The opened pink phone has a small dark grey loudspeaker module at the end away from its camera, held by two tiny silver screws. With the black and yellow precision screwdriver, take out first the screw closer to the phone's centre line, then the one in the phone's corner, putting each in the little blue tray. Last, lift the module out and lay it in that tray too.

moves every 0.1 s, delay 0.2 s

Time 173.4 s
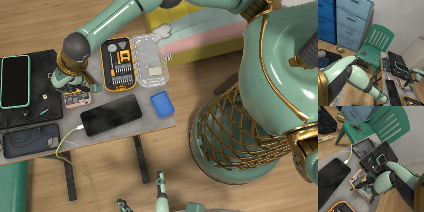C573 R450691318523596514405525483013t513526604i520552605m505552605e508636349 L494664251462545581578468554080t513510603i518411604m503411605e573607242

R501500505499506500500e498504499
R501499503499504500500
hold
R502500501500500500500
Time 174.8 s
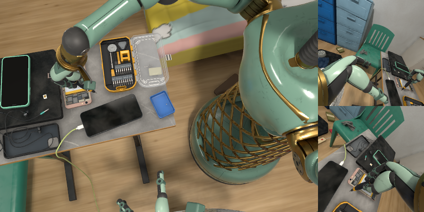C573 R450690319525597507404525492007t513528605i520547606m505549606e508637351 L494664252462545581578468554080t513510603i518411604m503411605e573607242

R502498501t500508498i499496499
R502489501
R502480503500501500500
R501481509500507503500t500508497m500495498
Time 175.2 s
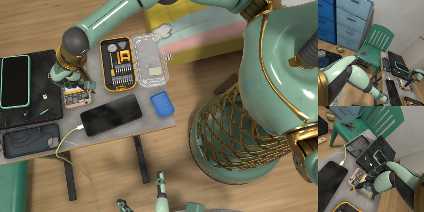C573 R450690319525597507404526492006t513530604i520548605m505549605e508636350 L494664252462545581578468554080t513510603i518411604m503411605e573607242

R501488515501513505500
R501494518501516506500
R500497518501517506500
R500498518502517506500
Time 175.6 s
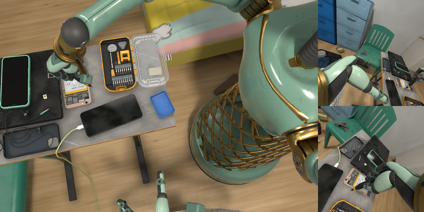C573 R450683323521598505402521505005t513530604i520548605m505549605e510630353 L494664251462545581578468554080t513510603i518411604m503411605e573607242

R500498518502517507500
R500498517501517507500t500509497i499496498e502497502
R500498517501517506500
R500499518502517506500
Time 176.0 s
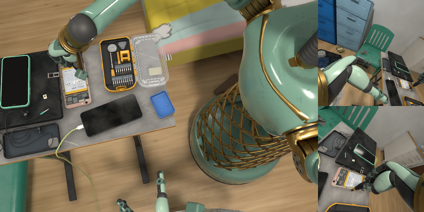C573 R449682331512599502406510531005t513530604i520548605m505549605e512626355 L494664252462545581578468554080t513510603i518411604m503411605e573607242

R500499518502517507500
R500498517501517507500
R500498517501517506500
R500499517502516506500
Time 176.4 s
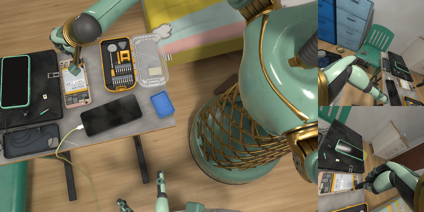C573 R448681339502600503417500555005t513530604i520548605m505549605e514624354 L494664252462545581578468554080t513510603i518411604m503411605e573607242

R500499516502515506500
R500502512501512505500
R500506509500509503500
R501510506
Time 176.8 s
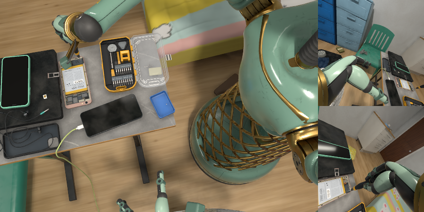C573 R447681345494600505432492573005t513530604i520548605m505549605e514624352 L494664252462545581578468554080t513510603i518411604m503411605e573607242

R501512503501501500500
R501509501
R501503500500500501500
hold
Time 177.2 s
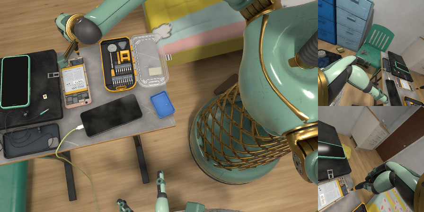C573 R446685347493600506437491577005t513530604i520548605m505549605e513626351 L494664252462545581578468554080t513510603i518411604m503411605e573607242

R502499501
hold
hold
hold
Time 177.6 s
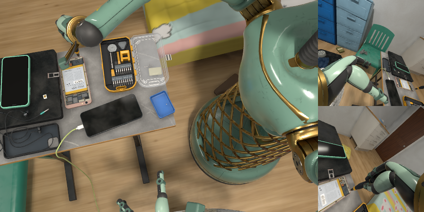C573 R446685347492600506437490577005t513530604i520548605m505549605e513626351 L494664252462545581578468554080t513510603i518411604m503411605e573607242

hold
hold
R501500500
hold
Rt499509497
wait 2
R501503501499508499500
R501506501498515498500
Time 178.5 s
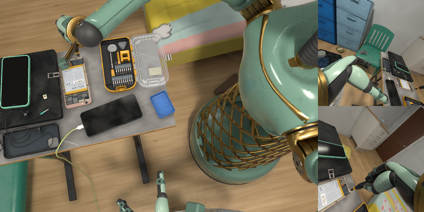C573 R446686347492600506437490577005t513530604i520548605m505549605e513626351 L494664252462545581578468554080t513510603i518411604m503411605e573607242

R501505500499511499500t499510497i500495499
R502502501
hold
R502500501t500510497
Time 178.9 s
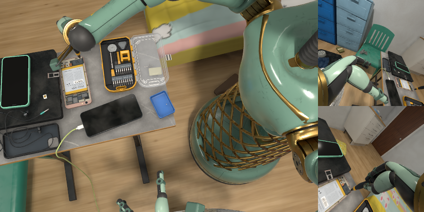C573 R446687347495600505449493586005t513530604i520548605m505549605e511631348 L494664251462545581578468554080t513510603i518411604m503411605e573607242

R501500501
hold
hold
hold
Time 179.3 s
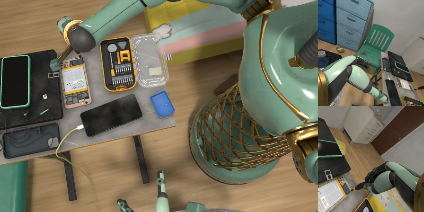C573 R446687347495600506449492586005t512530604i521547605m505549605e511631348 L494664252462545581578468554080t513510603i518411604m503411605e573607242

R501500501
R500500501
hold
hold
hold
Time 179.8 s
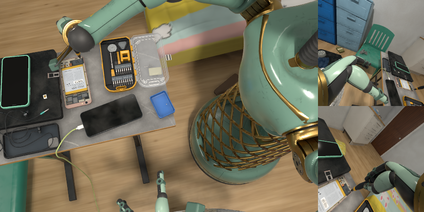C573 R446688347495600506449492586005t512530604i521547605m505549605e511631348 L494664252462545581578468554080t513510603i518411604m503411605e573607242

R502501501
R501502501t501510497m499494498
R501503501
R502503501
hold
R501503501
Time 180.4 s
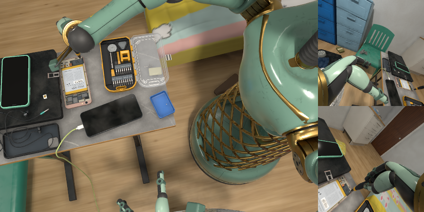C573 R446688347494600506449492586004t513531604i521547605m505549605e510631348 L494663251462545581578468554080t513510603i518411604m503411605e573607242

hold
hold
R501503501500496499500e498502505
R501503501500491499500
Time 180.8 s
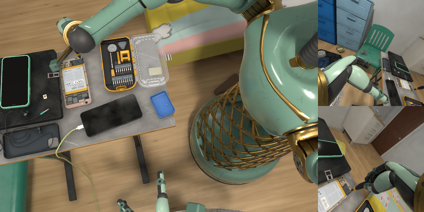C573 R446688347494600506449492586004t513531604i521547605m505549606e510631348 L494663251462545581578468554080t513510603i518411604m503411605e573607242

R501503501500485500500
R502503502500481500500
R502503502500480500500
R501502501500479500500
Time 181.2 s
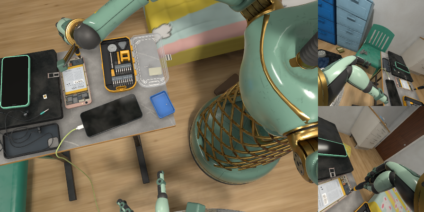C573 R446688347493600505432492573004t514531604i521547605m504548605e512627353 L494663251462545581578468554080t513510603i518411604m503411605e572607242

R501502501499479500500i498495498m501496499
R501503501499479500500
R502503501500479500500e502499520
R502503501500479499500
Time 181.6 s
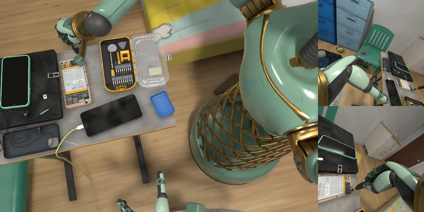C573 R446688347492600503413491549004t515531604i520548605m505548605e515623360 L494664252462545581578468554080t513510603i518411604m503411605e572607242

R501503502500479499500
R501503501500479500500
R501503501500479500500
R501503501500480500500t497509497m500496498
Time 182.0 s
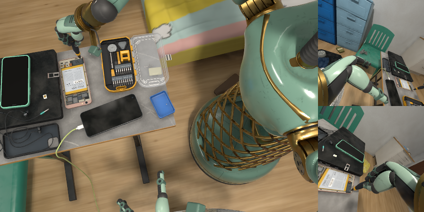C573 R446688347491600501402491519004t515531604i520548605m505548606e516623369 L494663252462545581578468554080t513510603i518411604m503411605e572607242

R501503501500480500500
R501503501500479500500
R501502502500479500500
R501502502500479500500
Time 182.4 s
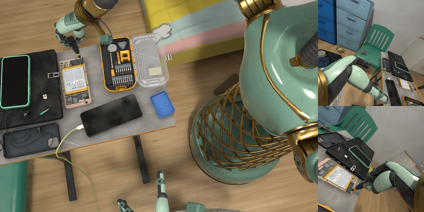C573 R446688347491600499401491488005t513531604i520548605m505549606e517626377 L494663252462545581578468554080t513510603i518411604m503411605e572607242

R501503501500479500500
R501502501500479500500
R501502501500479499500
R501502501500479500500
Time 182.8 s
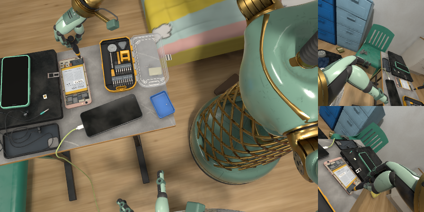C573 R446688347492600496410491458005t513531604i520547605m505549606e517634386 L494663252462545581578468554080t513510603i518411604m503411605e572607242

R501502501500480500500
R501502501500480500500
R501503500500479500500
R501502500500479500500
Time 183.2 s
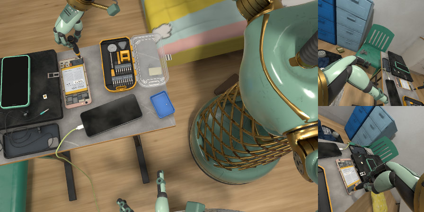C573 R446688348494600494427492433005t513531604i520547605m506549606e515642388 L494663252462545581578468554080t513510603i518411604m503411605e572607242

R501502500500479500500
R501502501500480500500
R501503500500483500500
R501502500500488500500
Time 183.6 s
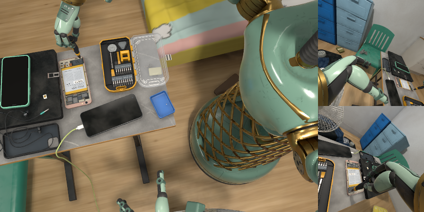C573 R446688348496600492454491412005t513531604i520547605m506549606e510647382 L494663252462545581578468554080t513510603i518411604m503411605e572607242

R502498500501494500500
R502495500501500500500t501509497m499494497
R502495500500511500500
R503498500500522500500
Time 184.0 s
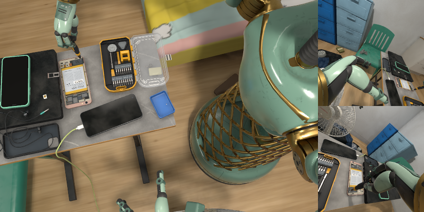C573 R445687348496600493460492409005t512531604i520547605m505549606e508648378 L494664252462545581578468554080t513510603i518411604m503411605e573607242

R504499500499527500500
R504499500499530500500e513487516
R503499499499534500500
R503500497499536501500
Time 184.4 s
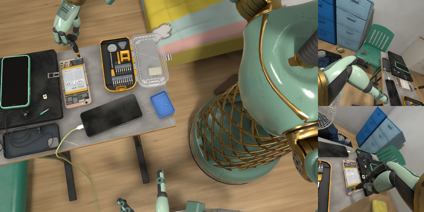C573 R446687348494600495428492431004t513531604i520547605m505549605e515642388 L494663252462545581578468554080t513510603i518411604m503411605e573607242

R503500496499537500500
R503500497498538500500e504455454
R502500500498541500500
R502498502499546500500
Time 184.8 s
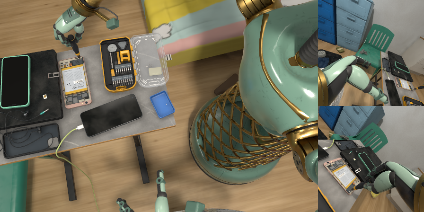C573 R446687347491600497403491479004t513531604i520547605m505549605e518625378 L494663252462545581578468554080t513510603i518411604m503411605e573607242

R501499501499548500500
R500500500499549501500
R500501499499548501500
R501500499499548500500
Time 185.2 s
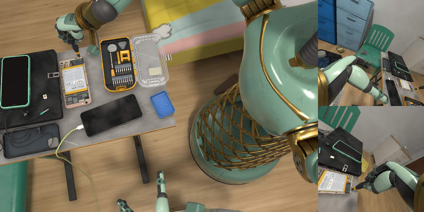C573 R446686347490600502413491549004t513531604i520547605m505549605e518619354 L494664252462545581578468554080t513510603i518411604m503411605e573607242

R502501499499537500500
R503504499500516500500
R502503501500503500500
R502501502500500500500
